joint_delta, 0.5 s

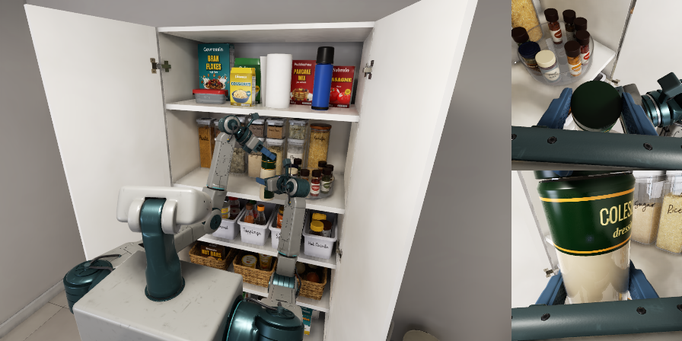R joints 58 -6 101 -138 87 -16, 713 -47 1476, 64 75 -18, 76 -65 0, 63. L joints 88 -17 71 -148 110 -15, 703 -62 1590, 44 -66 -60, -84 -55 -1, 61. Torso joints 885. Camera -310 -303 1903, 90 26 -35, 29 -96 2

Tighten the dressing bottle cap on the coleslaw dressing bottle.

R542559374768528386490 L528537405658497400490
